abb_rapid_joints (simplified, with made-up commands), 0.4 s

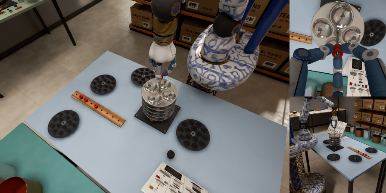R joints 28 9 9 111 -2 60 -93, 422 -129 1084, -1 1 -100, 26 97 0, 15, tips 0 -16 147, 13 7 147, -14 8 146. Torso joints 582. Base. Camera 798 46 1515, -48 -33 -82, -53 85 -3
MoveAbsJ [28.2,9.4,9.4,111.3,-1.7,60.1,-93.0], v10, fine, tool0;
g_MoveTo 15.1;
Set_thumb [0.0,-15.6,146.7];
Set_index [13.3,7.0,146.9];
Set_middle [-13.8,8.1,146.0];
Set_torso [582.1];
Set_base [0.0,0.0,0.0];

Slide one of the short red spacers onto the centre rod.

MoveAbsJ [27.6,15.2,9.0,116.8,-3.0,48.9,-91.8], v200, fine, tool0;
g_MoveTo 0.2;
Set_thumb [0.0,-6.1,142.2];
Set_index [2.3,0.0,140.9];
Set_middle [-4.8,2.1,141.0];
Set_base [0.0,0.1,0.0];
